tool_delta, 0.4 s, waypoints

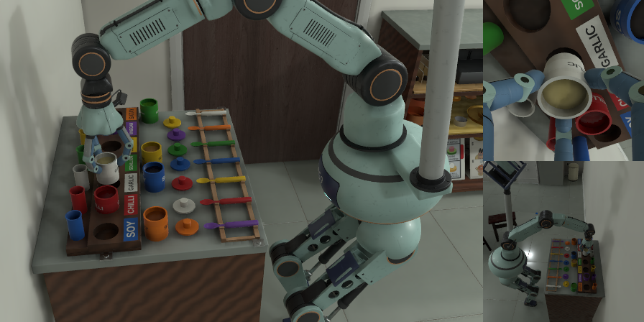R -278 684 964, 0 100 1, 63 0 -77, 42, tips 0 -28 145, 26 15 146, -25 15 145. Base. Camera 776, 2 57 82, 100 -4 0

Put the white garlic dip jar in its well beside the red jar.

R500499505499499500485t500528486i465478477m534482479 B500500500
